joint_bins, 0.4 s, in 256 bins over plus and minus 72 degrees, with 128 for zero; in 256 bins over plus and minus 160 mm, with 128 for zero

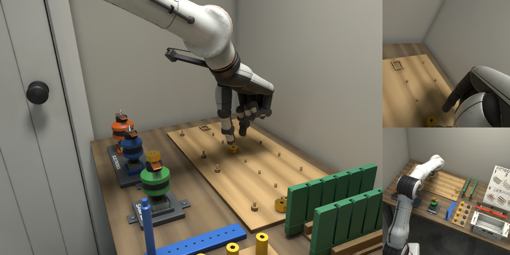R joints 22 28 89 20 36 -56, 736 -188 919, 0 0 -100, 100 6 0, 16, tips 22 40 177, 22 93 178, 9 62 105, -14 57 94, -30 55 84. Torso joints 453. Camera 155 -610 1228, 65 66 -38, 69 -72 -5

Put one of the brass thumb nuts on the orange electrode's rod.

127 129 130 130 125 127 31 128 128 128 128 128 128 127 128 128 128 128 128 128 128 128 128
